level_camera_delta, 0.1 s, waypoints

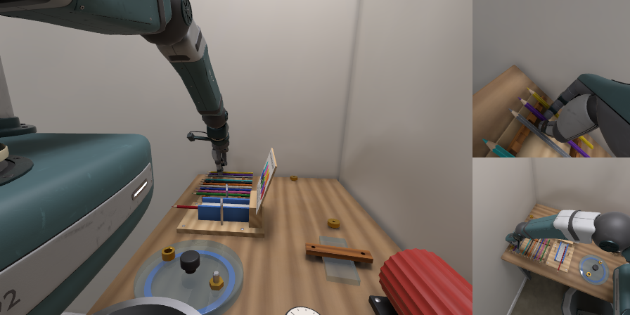R -57 273 828, 5 100 -8, 12 7 99, 0, tips 15 37 124, 16 57 125, 6 44 71. Base. Camera 1184, 0 25 97, 100 0 0

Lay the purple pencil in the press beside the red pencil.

R500496500t500502500i500498499m500500500 B500500500
